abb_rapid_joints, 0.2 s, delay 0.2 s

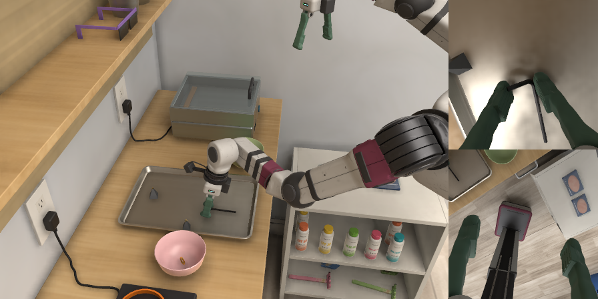R joints 115 7 6 -156 115 -159, 527 8 1336, 0 0 -100, 0 -100 0, 100. L joints 35 17 58 7 -86 46, 531 369 902, 12 17 -98, 71 -70 -3, 28. Torso joints 883. Camera -243 862 1798, 65 -47 -60, -59 -81 0
T_ROB_R: MoveAbsJ [114.5,7.0,6.0,-156.5,115.2,-159.5], vmax, fine, tool0;
T_ROB_R: g_MoveTo 100.0;
T_ROB_L: MoveAbsJ [34.9,16.7,57.9,6.8,-85.7,46.2], vmax, fine, tool0;
T_ROB_L: g_MoveTo 28.0;
Set_torso [883.4];

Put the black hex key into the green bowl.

T_ROB_R: MoveAbsJ [114.4,7.0,6.1,-156.5,115.3,-159.5], vmax, fine, tool0;
T_ROB_L: MoveAbsJ [34.9,16.7,57.8,6.8,-85.7,46.2], vmax, fine, tool0;
T_ROB_L: g_MoveTo 0.7;
